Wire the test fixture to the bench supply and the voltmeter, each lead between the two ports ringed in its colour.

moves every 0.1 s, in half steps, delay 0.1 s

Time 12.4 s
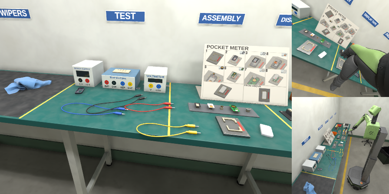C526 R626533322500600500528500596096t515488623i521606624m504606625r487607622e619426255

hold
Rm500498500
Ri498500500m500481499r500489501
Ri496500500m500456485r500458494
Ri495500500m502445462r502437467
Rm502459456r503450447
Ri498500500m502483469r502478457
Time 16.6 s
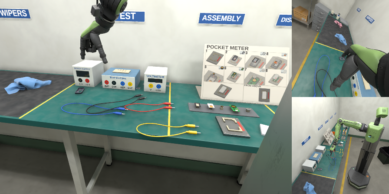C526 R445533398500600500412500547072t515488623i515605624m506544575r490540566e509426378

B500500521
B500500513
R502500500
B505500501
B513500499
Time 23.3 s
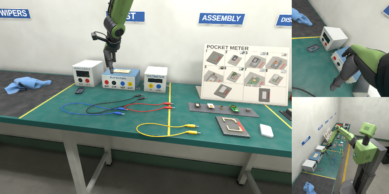C526 R455553438500600500464500593072t515488623i515605624m506544575r490540566e490446381

hold
E495500
E477500
E448500
E414500
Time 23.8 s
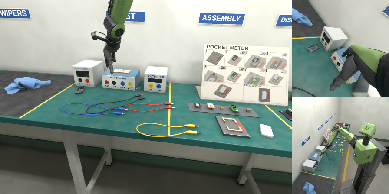C526 R455553438500600500464500593072t515488623i515605624m506544575r490540566e490446381

E382500
E358500
E342500
E338500
E344500
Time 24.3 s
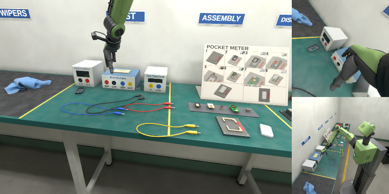C526 R455553438500600500464500593072t515488623i515605624m506544575r490540566e490446381

E360500
E386500
E420500
hold
hold
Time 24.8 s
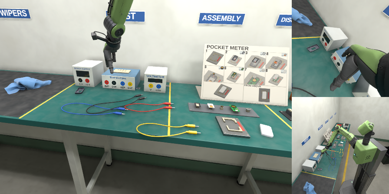C526 R455553438500600500464500593072t515488623i515605624m506544575r490540566e491446381

hold
hold
hold
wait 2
R504500500504506503500t500506502i500494502
R512500501505514506500t500512501i500489501
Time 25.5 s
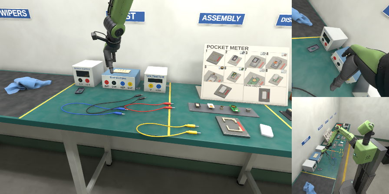C526 R455553438500600500464500593071t515488623i515605624m506544575r490540566e490446381

R520500499507526510500i500488501
R527500500511536512500t500510499i500489496
R533504499514544518500t500509495i500488489
R535508498515552519500t500511489i500487483
R538510496513556520500t501512484i501489487
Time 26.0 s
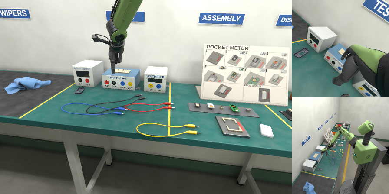C526 R461553439490599510493489599042t515506622i516583618m506544575r490540566e498454370

R537512497513556520500t501510487i501490493
R537514497513556520500t501512492i501492498
R536518495512558519500t499504497i500498498m500500499
R538520496511558517500t501512496i502490496m500500497r500500498
R538524496509558518500t500502500i500498500m500499500r501500500
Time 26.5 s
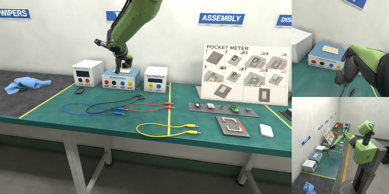C526 R470557438483594529545482588021t516521606i517571607m506544574r490540566e503474353

R540526495508558516500m500500501r500500501
R540528495506560515500t500499501i500500501m500500501r500500501
R540530495506560515500i500501501
R539532493503560514500
R540536490501560511500
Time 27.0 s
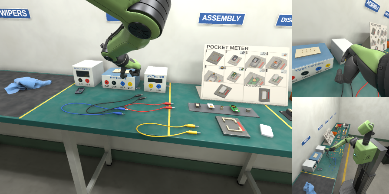C526 R482565437489590543587488547016t517525606i517568608m506544574r490540566e496499342

R539538489498560510500t500499500
R536538486497560508500
R531540482495560507500
R524542476492560506500
R516542474489560506500
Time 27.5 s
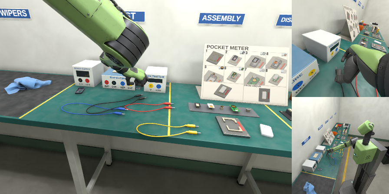C526 R490575433503591542600496501017t517524606i517569608m506544574r490540566e486512344

R507538474488554506500
R499534476488544504500
R496524479490532503500
R496514484492520502500
R498506492496510500500
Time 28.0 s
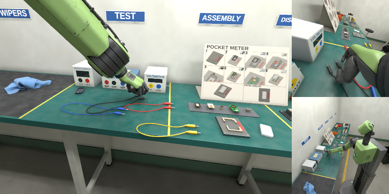C526 R492583427514594530593498463017t517524606i517569608m506544574r490540566e474521351

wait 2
R500498500500500500500
R500500500
R505502502502498499500
R510506502502494499500
R515512503502490499500
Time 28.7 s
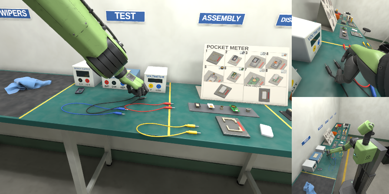C526 R492584426514595529592498461017t517524606i517569608m506544574r490540566e472522352

R515518503503488501500
R515522503501490502500
R513524502499494503500
R508522503
R503518501496498502500
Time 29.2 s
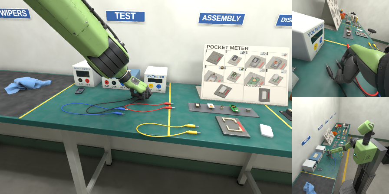C526 R496590427511595530595499468017t517524606i517569608m506544574r490540566e473521351

R500512500
R498506501498500501500
R500502500
hold
hold
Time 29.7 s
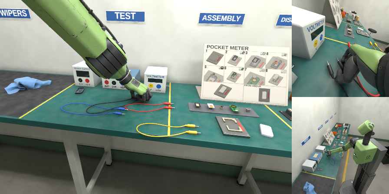C526 R496592427510595529595500468017t517524606i517569608m506544574r490540566e472522352

Rt501505500i501495500
hold
R500498500i500495500
Ri500495500
Rt500502500i500495500
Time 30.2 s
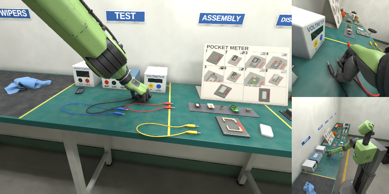C526 R496592427510595529595500468010t518529606i518564608m506544574r490540566e472522352

Rt500502500i501495500
Rt500503500i501495500
R500500500500502500500t500504498i501495497r500500499
R500500500496516500500t501513494i502488492m500500498r500500497
R498500501494528501500t503521488i504482486m500500497
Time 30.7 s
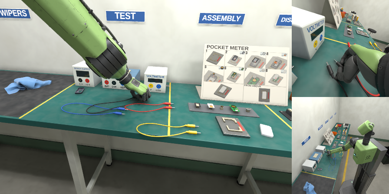C526 R496592427510595528594500467003t518532606i519557607m506543574r490540566e472522352

R496500502491526500500t503520488i504482487m500500497r500500497
R498500501489514501500t503521489i504480487m500500497r500500497
R500500500489502501500t502519490i504481488m500500497r500500497
R502500499491496500500t502514493i503484490m500500497r500500497
R502496499494494501500t502510495i503487492m500500497r500501497
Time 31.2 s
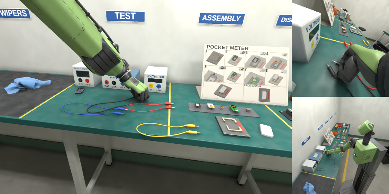C526 R496592427512597519589497455000t517536605i519556607m506544569r490540561e467522359

R500492500497496499500t502507496i502490494m500500497
R500486500499500498500m500500497r500501497
R499480498501500497500m500500497
R500476500500500496500
R499476498m500501498r500501499
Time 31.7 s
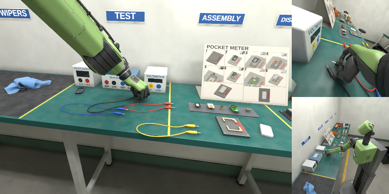C526 R496588427514598517590495456000t517535605i522556608m506544564r490541556e468521359

R498480501
R498484501499500498500
hold
hold
hold
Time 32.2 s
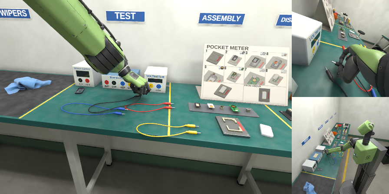C526 R496585427515597517590493456000t517535605i522556608m506545562r490542556e469521359

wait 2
R489496506501500502500
R474494511502498504500
R453488522505496506500
R434484530507494510500t503508496i499489493r500501500
R415480535507494514500
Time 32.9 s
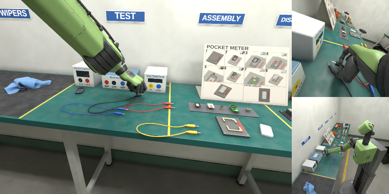C526 R489583430512597519591498458000t517535605i522556607m506545562r490542556e468522360

R401480536507492517500
R392480536507490519500
R391484534508490520500i502490494
R391488530508490520500
R390492526508490520500
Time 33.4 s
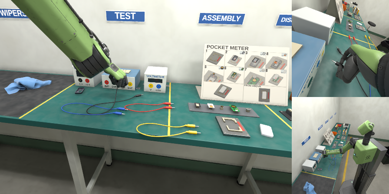C526 R463578439495596526593515465000t519535605i520556607m506545562r490543556e458525363

R389494524508490523500
R386498523508490523500
R387502521508490523500
R387504516508490523500
R386508515505490522500
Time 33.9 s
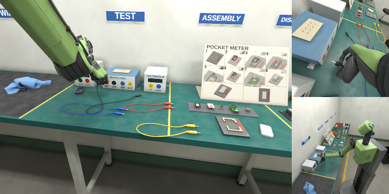C526 R434577445474591531590535475000t519535605i522556607m506545562r490543556e444530365

R387510512505490522500
R390514510505490522500
R398518508504492521500
R417518510501494515500i499489493
R438518512501494511500
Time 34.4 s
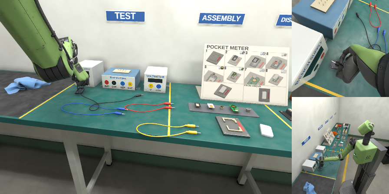C526 R406581448455584532584552483000t519535605i522556607m506545562r490543556e429532366

R463514515501496506500
R483510511
R495504507
hold
R500500500500500500500
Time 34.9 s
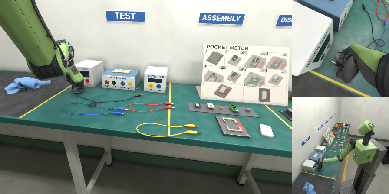C526 R399583451451582531582555485000t518535606i523555607m506545562r490543556e423531368

Rt503509496i498489492
R500500500
R500502504
R503504510
R504504516
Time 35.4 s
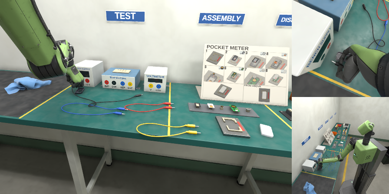C526 R400583452451582531582555485000t518535606i522555607m506545562r490543556e423530369

R504504521499498498500
R504504525
R507506526
R505502522
R505500518502500499500
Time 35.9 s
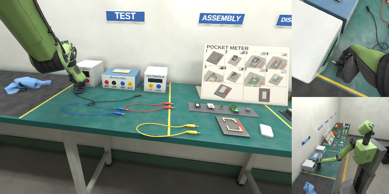C526 R401585457451582530583554486000t519535606i522555607m506545562r490543556e422527374

R503498514
R504500512
R502500508t504509496
R501500506
Rt504510495
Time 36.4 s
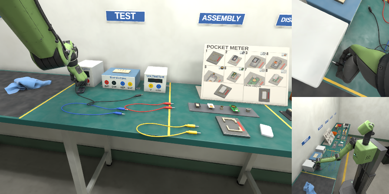C526 R401585460452582530583554486000t519535606i522555607m506545562r490543556e421525377

Rt504513494i500486490
Rt505515492i501484488
Rt505517490i502483486
Rt505520488i503481485
Rt505522487i505480484
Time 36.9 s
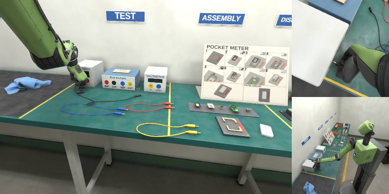C526 R401584460451582531583554487000t519535605i519555607m506545562r490543556e421525377

hold
R503502501
R501500502
R502496504
R502494504
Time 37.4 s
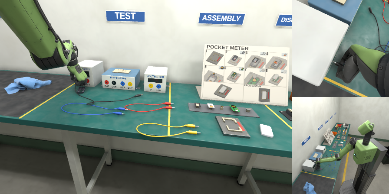C526 R401584460452582530583554487000t519535605i519555607m506545562r490543556e421525377

R501490506
R501490511
R500492513
R500492518500500500500
R499492521
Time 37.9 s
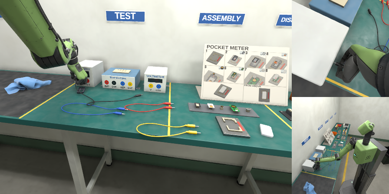C526 R401583461452582530583554486000t519535606i519555608m506545562r490543556e421525378

R499490521
R499490523
R498490526
R498488526t503521486
R498488526
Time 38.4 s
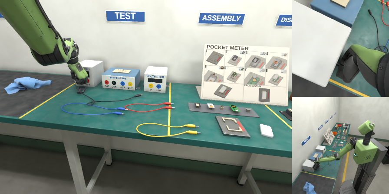C526 R401583462452583529583553485000t518536606i519556608m506545562r490543556e420523380

R498488526
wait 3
R499488523
R499486523
hold
R498484526
R496486527
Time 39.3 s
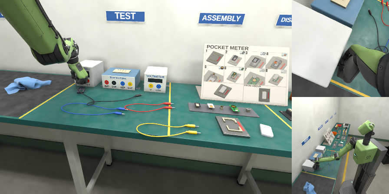C526 R401582463452583529583553485000t516537605i518557608m506545562r490543556e420522381

hold
R494488528
hold
R497488529
hold
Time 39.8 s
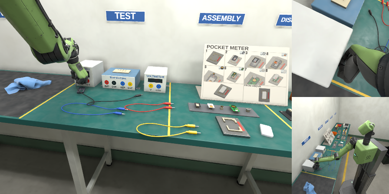C526 R401582463452583529583553485000t515537605i518557608m506545562r490543556e420522382

R500486530
hold
R497486529
hold
hold
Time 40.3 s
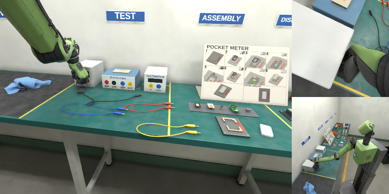C526 R402582464452583529583553485000t515537605i518557609m506545562r490543556e420521382

hold
Rt504515490i504482487
R496486518t501505497i501493496
R497488515t500499500i500501500
R497492511t500497500i500501500
R496498502500500500500t500496501i500502499
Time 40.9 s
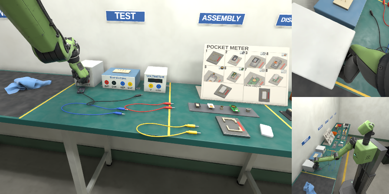C526 R402582466452582530583554486001t515537605i518560609m506545562r490543556e420521383

R498502492497500499500t500495500i500502499
R501498488t501492501i499507499m500499505r500498504
R505492484499500498500t502494501i499507499m500498507r500499505
R509478477i500504499m500498508r500499505
R508468473501500497500m500500506r500499505
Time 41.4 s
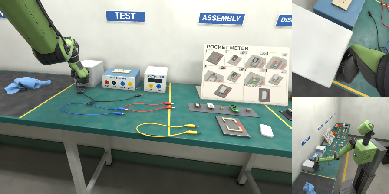C526 R403580463453583530584553485012t516528606i517568608m506542569r490542561e421523380

R505460470i500499500m500501505r500499505
R502460470r500499504
R501468477
R501478484502500499500
R501488493
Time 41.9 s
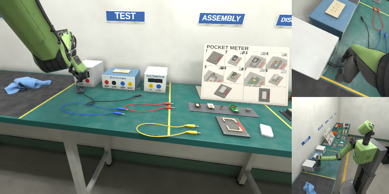C526 R404572457454583530584552486012t517528606i517567608m506543574r490540566e424527375

hold
hold
R498500501
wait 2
R499504498
R499518498e500518500
R500536500e500536500
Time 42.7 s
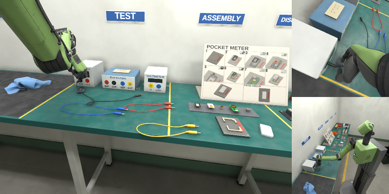C526 R404571456454583531584552486012t517528606i517567608m506543574r490540566e424527374

R500548500e498546501
R499548503e498544501
R500544500e498542501
R499530498e499538503
hold
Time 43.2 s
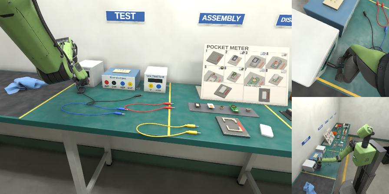C526 R404582456454583531584552486012t517528606i517567608m506543574r490540566e424538374

hold
hold
R500502500
hold
R503500501t500497500i500502500
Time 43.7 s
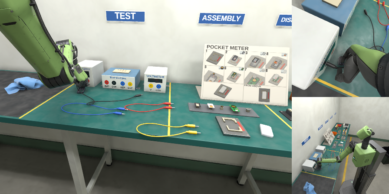C526 R404583456454583531584552486012t517528606i517567608m506543574r490540566e424540374

R513496500499502498500
R530492498500504496500
R552490496500506491500
R571486493500508487500
R587480490499512485500
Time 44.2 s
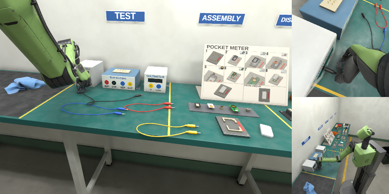C526 R410582456458585532586549484016t517525606i517569608m506543574r490540566e428540374

R596480486500512482500
R602484483499512480500
R603486480496512479500
R602490476496514479500
R603494473496514479500
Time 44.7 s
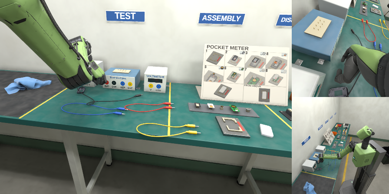C526 R434578452475591534590535474016t517525606i517569608m506543574r490540566e442539372

R601500470495512478500
R601504470495510478500
R601508468493512479500
R599512464493512479500
R597516461493510479500
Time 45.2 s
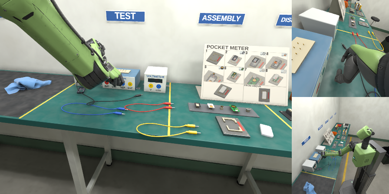C526 R461579445496595532592517463016t517525606i517569608m506543574r490540566e457536368

R594518460494508480500
R584516463493508483500
R567514468494508485500
R546510476494506489500
R530506484
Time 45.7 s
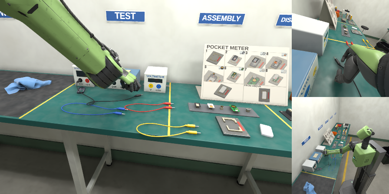C526 R485583435514596526589499455016t517525606i517569608m506543574r490540566e469533361

R514502493498500496500
hold
R499498498
hold
R500500500
R504504503502496499500
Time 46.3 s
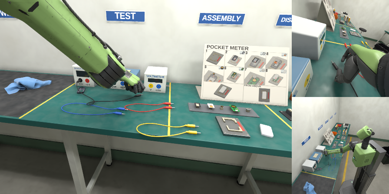C526 R488584433516596525589497455016t517525606i517569608m506543574r490540566e470532360

R507510505504490500500
R510516506506486499500
R513518507506484499500
R513522507504484500500
R511524508503488501500
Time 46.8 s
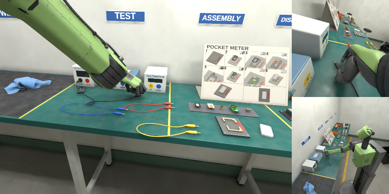C526 R489587435514595529593498463016t517525606i517569608m506543574r490540566e472532358

R505524506501494502500
R502518504
R499512503499498503500
R500508500
hold
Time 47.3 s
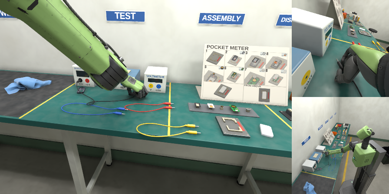C526 R491592436511595531595500468016t517525606i517569608m506543574r490540566e472533357

hold
R500498500t500505500i500495500
R499496498t500510500i500494500
hold
Rt501501500i501495500
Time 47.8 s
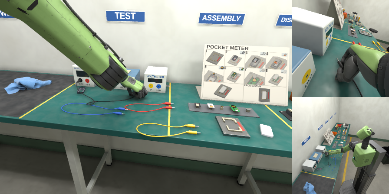C526 R491592436510595531595500469008t517531606i517565608m506543574r490540566e472533357

R502498499500500500500i501495500
Rt500498499i501496498
Rt501512494i502486493m500500497r500500498
R500500500500502500500t502522488i504480487r500500497
R500500500500506500500t502521488i504481488m500500497
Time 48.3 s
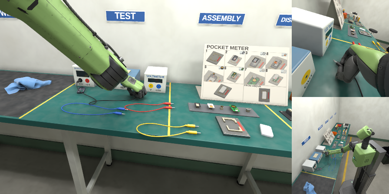C526 R491591436511595530595499469001t518534605i519556606m506543572r490540565e472533357

R500500500498510501500t502518490i503483490m500500497r500500497
R501500502496518502500t502514493i503486492m500500497r500500497
R501500502495524503500t501509496i502488493m500500497
R501500502493532504500t501505497i501492495m500500497r500500497
R498500501491536505500t501503498i501494496m500500497
